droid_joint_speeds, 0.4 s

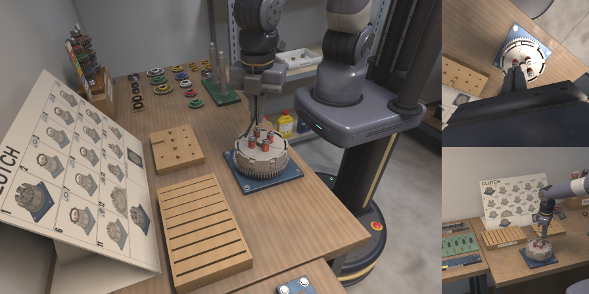R joints -24 22 97 0 61 154, 418 160 1016, 0 0 -100, -76 65 0, 4. Torso joints 525. Base. Camera 635 631 1344, -20 -75 -63, -95 31 -8

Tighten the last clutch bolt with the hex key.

[0.00, -0.01, -0.02, 0.00, 0.05, -2.17, 1.00, 0.000, 0.000, 0.000, 0.000]
